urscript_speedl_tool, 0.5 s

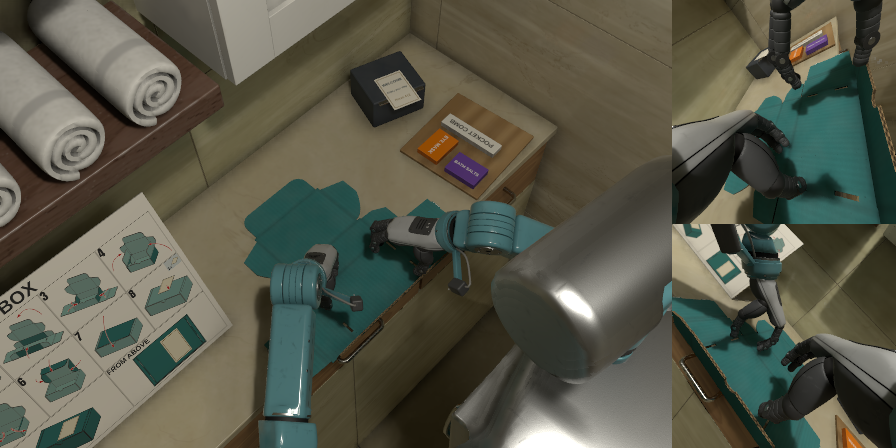R 67 1064 604, -13 99 8, -86 -16 49, 66, tips 18 11 125, 21 91 125, 4 91 125. L -57 1121 579, 8 100 -2, -8 -2 -100, 51, tips 15 -14 124, 21 -80 125, 4 -79 126. Base. Camera 2010, -3 84 54, 100 4 0

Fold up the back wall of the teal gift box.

speedl(in_tool([0.004, 0.015, 0.058, 0.14, 0.00, -0.66]), a=5) # right
rq_move(58) # right
set_thumb([-0.003, -0.006, -0.002]) # right
set_index([0.000, 0.000, 0.000]) # right
set_middle([0.000, 0.000, 0.000]) # right
speedl(in_tool([-0.064, 0.055, -0.035, -0.04, 0.53, -0.42]), a=5) # left
rq_move(127) # left
set_thumb([0.000, 0.000, 0.000]) # left
set_index([0.000, -0.001, 0.000]) # left
set_middle([0.000, 0.001, 0.000]) # left
set_base([0.000, 0.000, 0.000])
